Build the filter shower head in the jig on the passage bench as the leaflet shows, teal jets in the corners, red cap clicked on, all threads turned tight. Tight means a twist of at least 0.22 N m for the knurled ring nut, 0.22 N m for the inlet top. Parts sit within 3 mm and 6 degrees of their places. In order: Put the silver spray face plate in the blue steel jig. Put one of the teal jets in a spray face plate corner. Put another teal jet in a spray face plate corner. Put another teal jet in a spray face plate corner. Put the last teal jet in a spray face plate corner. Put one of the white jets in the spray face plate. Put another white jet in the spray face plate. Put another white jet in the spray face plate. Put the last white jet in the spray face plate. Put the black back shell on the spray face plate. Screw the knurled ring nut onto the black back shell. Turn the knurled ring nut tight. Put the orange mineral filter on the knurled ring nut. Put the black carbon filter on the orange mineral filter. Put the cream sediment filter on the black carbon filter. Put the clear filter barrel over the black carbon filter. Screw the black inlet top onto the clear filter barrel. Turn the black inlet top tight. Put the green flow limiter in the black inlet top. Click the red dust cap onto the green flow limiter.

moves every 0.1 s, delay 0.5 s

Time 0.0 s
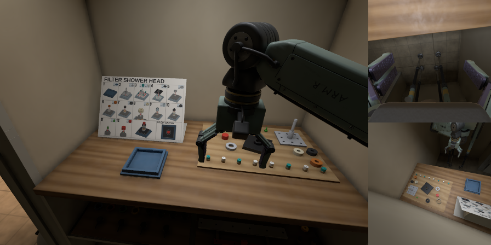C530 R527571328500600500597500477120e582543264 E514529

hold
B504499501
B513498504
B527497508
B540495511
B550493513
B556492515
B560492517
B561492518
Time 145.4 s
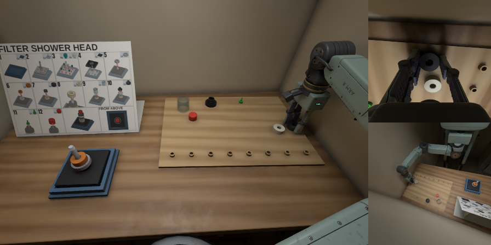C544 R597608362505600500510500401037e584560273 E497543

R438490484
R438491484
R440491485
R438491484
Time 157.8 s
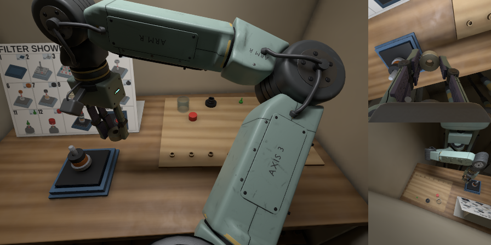C544 R451579322501600500596500473036e538539316 E497543

R495509499
R500506500
R501502500
hold
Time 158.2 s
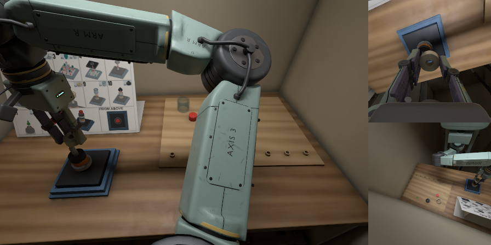C544 R431578317500600500596500473036e519539324 E497543

hold
R500504500
R500508500
R500510500
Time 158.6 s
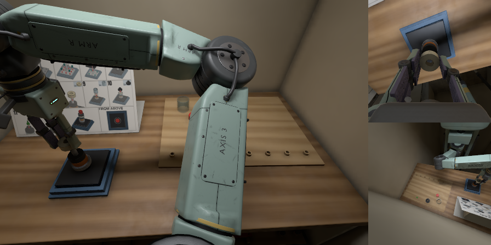C544 R430580316500600500596500473036e518541325 E497543

R500510500
R500511500
R500512500
R500511500
R500509500
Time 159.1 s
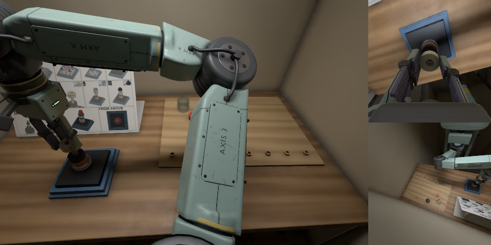C544 R430583316500600500596500473036e518542325 E497543

hold
hold
R500501500500500500521
hold
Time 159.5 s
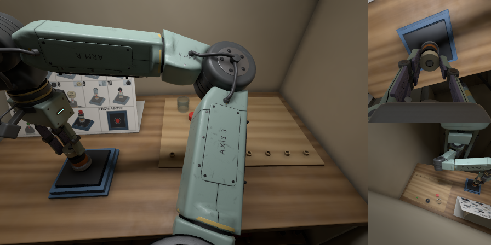C544 R430588316500600500596500473036e518545326 E497543

hold
hold
hold
hold
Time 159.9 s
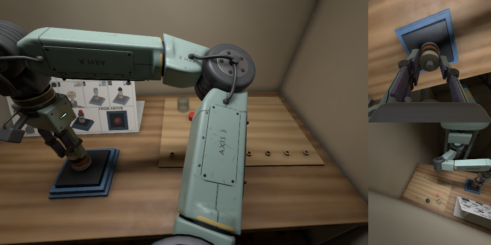C544 R430589316500600500596500473036e518545327 E497543

R500499500
R500494500
R501487501
R504479504
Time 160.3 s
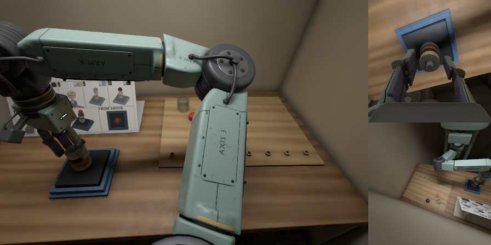C544 R430589316500600500596500473058e518545327 E497543

R510475510
R522479524500497500500
R534490536500495500500
R542499543500494500500
